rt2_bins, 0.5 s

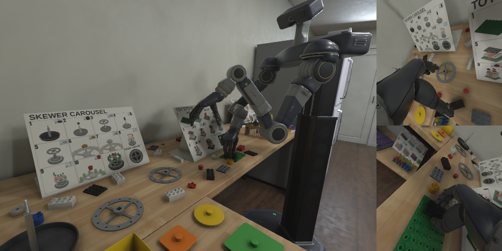R 366 65 26, 1 4 -100, 67 74 4, 31, tips 15 24 124, 23 70 125, 6 70 125, -10 43 56, -22 41 51. L 531 209 222, 0 0 -100, -100 0 0, 96, tips 15 12 123, 21 -106 124, 4 -106 125, -13 -107 122, -28 -104 102. Base. Camera 634 961 373, -4 -98 -21, -100 3 2

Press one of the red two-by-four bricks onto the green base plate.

0 128 128 135 128 129 128 155 128 126 128 128 130 128 129 129 128 128 127 134 128 127 132 128 128 128 128 128 128 0 128 128 128 128 128 128 128 128 128 128 128 128 128 128 128 128 128 128
